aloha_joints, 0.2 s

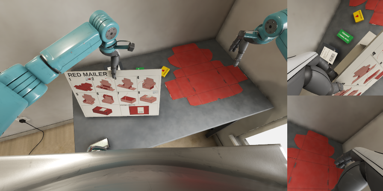R joints 39 50 -27 86 42 -78 31, 525 -425 1169, -11 4 -99, 95 -29 -12, 94, tips 15 -8 124, 21 101 126, 4 101 125. L joints 59 16 -61 79 46 -100 46, 469 110 1134, -48 13 -87, -87 -1 49, 0, tips 15 -39 124, 19 -52 126, 4 -53 125. Torso joints 565. Base. Camera 82 -3 1606, 50 -2 -86, -4 -100 0
[1.025, 0.286, -1.068, 1.383, 0.798, -1.748, 0.808, 0.00, 0.015, -0.039, 0.124, 0.019, -0.052, 0.126, 0.004, -0.053, 0.125, 0.685, 0.867, -0.479, 1.501, 0.730, -1.362, 0.543, 0.97, 0.015, -0.008, 0.124, 0.021, 0.101, 0.126, 0.004, 0.101, 0.125, 0.565, 0.000, 0.000, 0.000]

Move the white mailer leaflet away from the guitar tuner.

[1.006, 0.390, -1.061, 1.517, 0.842, -1.765, 0.712, 0.00, 0.018, -0.058, 0.117, 0.019, -0.038, 0.120, 0.004, -0.048, 0.122, 0.685, 0.868, -0.479, 1.500, 0.730, -1.361, 0.542, 0.98, 0.015, -0.007, 0.125, 0.021, 0.101, 0.126, 0.004, 0.101, 0.126, 0.565, 0.000, 0.000, 0.000]
